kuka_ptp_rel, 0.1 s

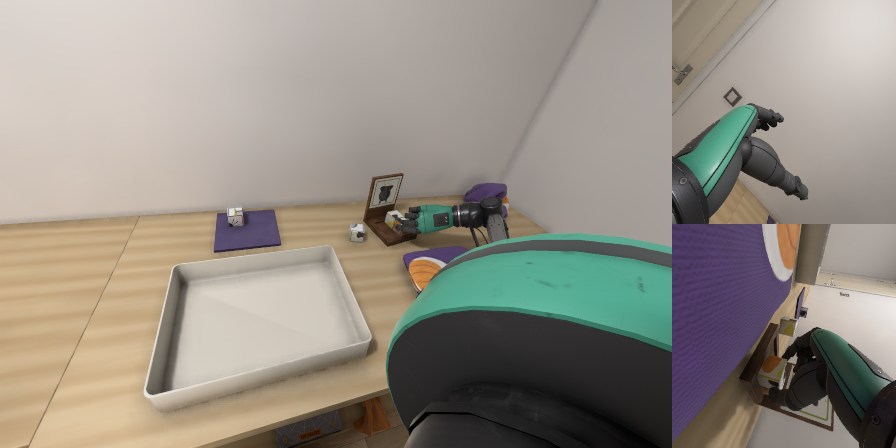R joints -1 48 60 57 94 -89 -150, 352 -712 848, 78 -29 -56, 35 94 0, 28, tips 14 17 124, 15 76 125, 6 43 71, -10 40 62, -22 40 56. L joints 58 50 -5 108 84 -46 76, 555 212 1337, 27 -96 3, -94 -28 -19, 96, tips 15 12 123, 21 -106 124, 4 -106 125, -13 -107 122, -28 -104 102. Torso joints 222. Base. Head -48 31. Camera 127 -68 1287, 49 -64 -59, -74 -66 11

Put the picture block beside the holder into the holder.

R: PTP_REL {A1 -1.39, A2 -0.81, A3 1.61, A4 2.85, A5 0.11, A6 -0.62, A7 1.73}
R: GRIP(32.3)
R: SET_thumb({thumb_x 0.5, thumb_y -1.4, thumb_z 0.0})
R: SET_index({index_x 0.0, index_y 1.4, index_z 0.0})
R: SET_ring({ring_x 0.1, ring_y 0.0, ring_z 1.2})
R: SET_little({little_x -0.1, little_y -0.3, little_z 1.3})
